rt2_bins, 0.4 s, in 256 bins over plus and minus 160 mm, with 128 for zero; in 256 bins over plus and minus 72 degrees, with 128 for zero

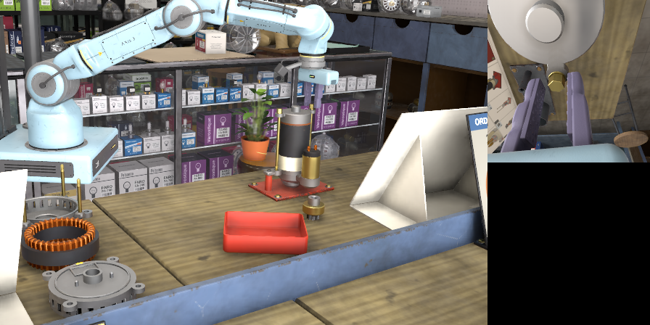R 746 -53 228, 0 -1 -100, -68 73 -1, 24. Base. Camera 615 -1600 527, -2 96 -29, 100 3 3

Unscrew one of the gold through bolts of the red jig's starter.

0 134 130 128 128 128 46 170 128 128 128
